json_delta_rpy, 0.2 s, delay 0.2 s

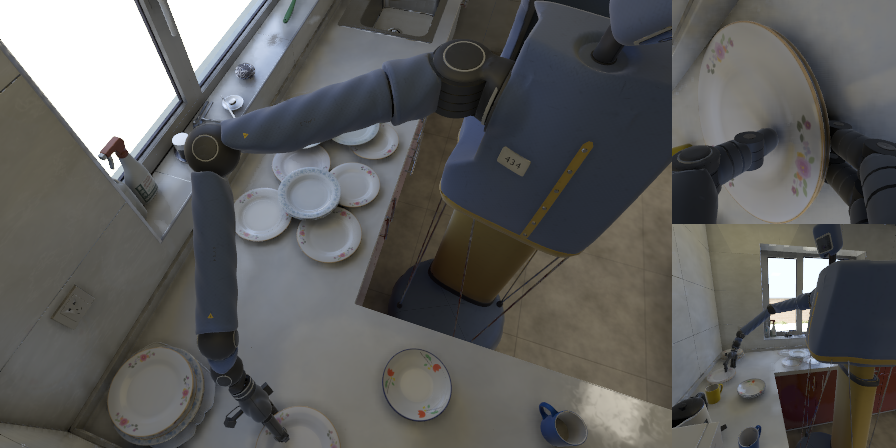R 854 -247 33, 15 59 -80, -20 -77 -61, 20, tips 0 -17 176, 15 25 177, -15 25 178. Base. Camera 832 -54 1253, -42 -30 -86, -55 84 -2

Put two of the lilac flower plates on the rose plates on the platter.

{"arm": {"position": {"x": 0.1, "y": -1.5, "z": 6.9}, "rotation": {"roll": 5.3, "pitch": -0.9, "yaw": 0.0}, "grip": 0.10, "thumb": {"thumb_x": 0.0, "thumb_y": 3.0, "thumb_z": 0.0}}}
